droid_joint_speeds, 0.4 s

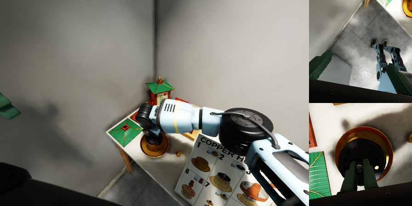R joints 102 -9 -104 70 74 -80 106, 495 93 112, 25 -10 -96, -39 -92 -1, 12. L joints 43 114 12 123 132 -108 37, 240 399 466, 0 0 -100, 0 -100 0, 110. Torso joints 478. Base. Camera 148 17 611, 77 16 -62, 20 -98 0

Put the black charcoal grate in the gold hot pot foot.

[-0.02, 0.01, -0.01, -0.01, -0.02, 0.02, -0.01, 1.00, 0.00, 0.00, 0.00, 0.00, 0.00, 0.00, 0.00, 0.00, 0.000, 0.000, 0.000, 0.000]
